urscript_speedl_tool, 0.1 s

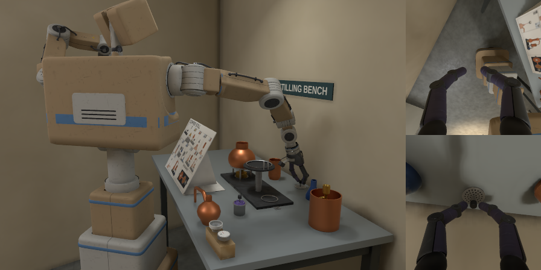R 437 491 1337, 31 94 14, -41 0 91, 20, tips 0 -19 146, 0 18 147. L -476 173 1580, 0 100 0, 97 0 -25, 26, tips 0 22 146, 0 -21 147. Base. Camera 525, 0 21 98, 100 1 0

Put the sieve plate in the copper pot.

speedl(in_tool([0.000, 0.000, 0.000, 0.00, 0.00, 0.00]), a=5) # right
rq_move(230) # right
set_thumb([0.000, 0.012, 0.000]) # right
set_index([0.000, -0.014, 0.000]) # right
speedl(in_tool([0.000, 0.000, 0.000, 0.00, 0.00, 0.00]), a=5) # left
rq_move(202) # left
set_thumb([0.000, 0.000, 0.000]) # left
set_index([0.000, 0.000, 0.000]) # left
set_base([0.000, 0.000, 0.00])
